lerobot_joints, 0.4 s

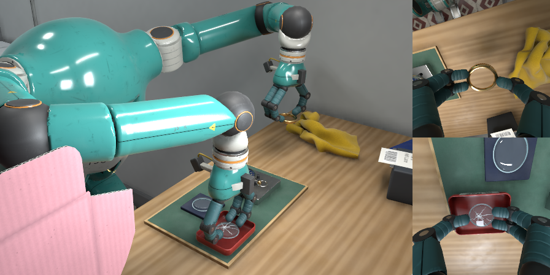R joints 122 52 -81 94 98 -85 -22, 539 -72 20, -1 2 -100, -1 100 2, 35, tips 0 -27 130, 12 25 131, -12 24 131. L joints 112 92 -62 117 -75 96 126, 459 294 104, 0 1 -100, 28 96 1, 44, tips 0 33 131, 12 -28 131, -12 -28 131. Torso joints 311. Base. Camera 870 -577 501, -54 72 -44, 79 61 2
{"right_j1.pos": 122.0, "right_j2.pos": 52.2, "right_j3.pos": -80.9, "right_j4.pos": 94.0, "right_j5.pos": 97.6, "right_j6.pos": -85.1, "right_j7.pos": -22.1, "right_grip.pos": 28, "right_thumb_x.pos": 0.0, "right_thumb_y.pos": -27.3, "right_thumb_z.pos": 129.8, "right_index_x.pos": 11.5, "right_index_y.pos": 24.7, "right_index_z.pos": 130.5, "right_middle_x.pos": -11.5, "right_middle_y.pos": 24.5, "right_middle_z.pos": 130.5, "left_j1.pos": 111.7, "left_j2.pos": 92.3, "left_j3.pos": -62.3, "left_j4.pos": 116.5, "left_j5.pos": -74.7, "left_j6.pos": 96.5, "left_j7.pos": 126.3, "left_grip.pos": 35, "left_thumb_x.pos": 0.0, "left_thumb_y.pos": 33.4, "left_thumb_z.pos": 130.7, "left_index_x.pos": 11.5, "left_index_y.pos": -27.7, "left_index_z.pos": 130.6, "left_middle_x.pos": -11.5, "left_middle_y.pos": -28.1, "left_middle_z.pos": 130.5, "t1.pos": 311.0, "forward.pos": 0.0, "left.pos": 0.0, "turn_left.pos": 0.0}

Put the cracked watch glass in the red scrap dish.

{"right_j1.pos": 122.0, "right_j2.pos": 52.2, "right_j3.pos": -80.8, "right_j4.pos": 94.0, "right_j5.pos": 97.6, "right_j6.pos": -85.1, "right_j7.pos": -22.1, "right_grip.pos": 34, "right_thumb_x.pos": 0.0, "right_thumb_y.pos": -31.4, "right_thumb_z.pos": 129.8, "right_index_x.pos": 11.5, "right_index_y.pos": 28.7, "right_index_z.pos": 130.6, "right_middle_x.pos": -11.5, "right_middle_y.pos": 28.5, "right_middle_z.pos": 130.5, "left_j1.pos": 111.7, "left_j2.pos": 92.3, "left_j3.pos": -62.3, "left_j4.pos": 116.5, "left_j5.pos": -74.7, "left_j6.pos": 96.5, "left_j7.pos": 126.3, "left_grip.pos": 23, "left_thumb_x.pos": 0.0, "left_thumb_y.pos": 19.4, "left_thumb_z.pos": 125.5, "left_index_x.pos": 11.5, "left_index_y.pos": -16.8, "left_index_z.pos": 125.9, "left_middle_x.pos": -11.5, "left_middle_y.pos": -17.2, "left_middle_z.pos": 126.5, "t1.pos": 311.0, "forward.pos": -0.1, "left.pos": -0.1, "turn_left.pos": 0.0}
